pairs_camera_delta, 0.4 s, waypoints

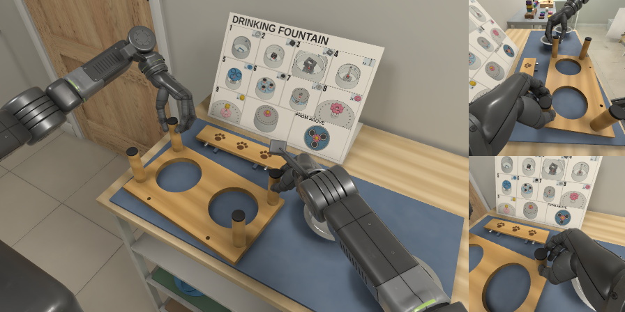R 95 56 754, -47 38 80, 51 -62 60, 18, tips 16 31 124, 22 68 126, 4 61 123, -13 61 122, -28 62 109. L -154 -71 881, -10 98 19, -98 -13 15, 19, tips 14 -29 124, 22 -61 124, 4 -66 124, -12 -61 121, -28 -63 110. Base. Camera 681, -2 -70 -71

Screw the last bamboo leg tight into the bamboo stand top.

R: position x=-3 y=-11 z=-10 rotation rx=+0.4 ry=-1.9 rz=-3.5 grip=+15 thumb thumb_x=+1 thumb_y=-10 thumb_z=+0 index index_x=+0 index_y=+8 index_z=-1 middle middle_x=+0 middle_y=+11 middle_z=+1 ring ring_x=+0 ring_y=+10 ring_z=+0 little little_x=+0 little_y=+12 little_z=+0 | L: position x=+0 y=-17 z=-17 grip=+16 thumb thumb_x=+1 thumb_y=+10 thumb_z=+0 index index_x=+0 index_y=-11 index_z=+1 middle middle_x=+0 middle_y=-10 middle_z=+0 ring ring_x=+0 ring_y=-13 ring_z=+0 little little_x=+0 little_y=-13 little_z=+0 | base forward=+0 left=+1 turn_left=+0.0
